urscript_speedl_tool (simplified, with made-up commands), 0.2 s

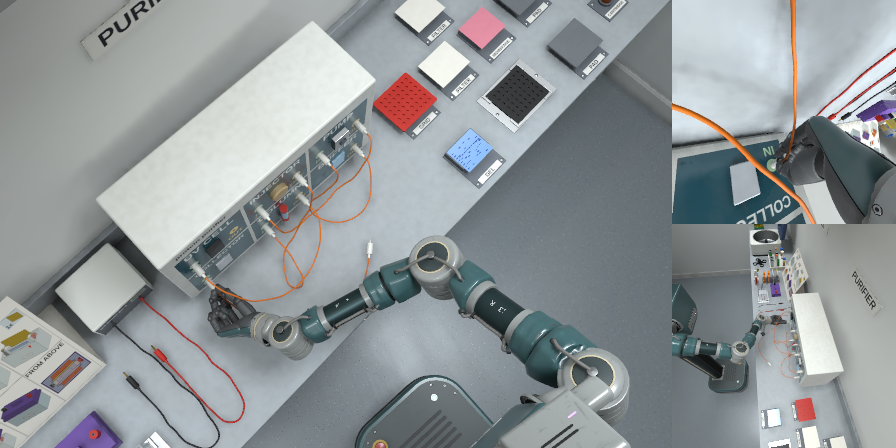R -239 1412 254, -62 8 78, -48 75 -46, 0, tips 12 39 124, 21 55 126, 4 49 122, -10 40 66, -22 39 60. Base. Camera 1483, 1 96 28, 100 -1 0

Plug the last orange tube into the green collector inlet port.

speedl(in_tool([0.000, 0.000, 0.000, 0.00, 0.00, 0.00]), a=5)
rq_move(255)
set_thumb([0.011, 0.009, -0.001])
set_index([0.000, 0.000, 0.000])
set_middle([0.007, 0.026, 0.008])
set_ring([0.000, 0.000, 0.000])
set_little([0.000, 0.000, 0.000])
set_base([0.000, 0.000, 0.00])
